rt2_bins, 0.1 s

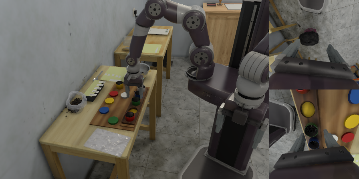R 194 -481 68, 0 0 -100, 45 -89 0, 64. L 404 90 280, 0 0 -100, 0 100 0, 94. Base. Camera 934 162 755, -63 -55 -55, -63 77 -4

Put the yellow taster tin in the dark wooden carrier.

0 120 112 129 128 128 128 75 128 128 128 128 128 128 0 128 128 128
